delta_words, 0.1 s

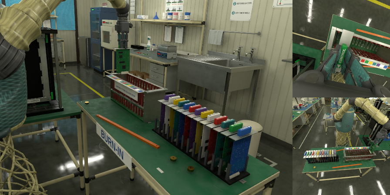R -146 157 1527, 2 100 1, 55 0 -84, 12. Base. Camera 538, 1 32 95, 100 -4 0

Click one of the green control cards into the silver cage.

R down 20 near 1 tipaway 0 close 12 B500500500
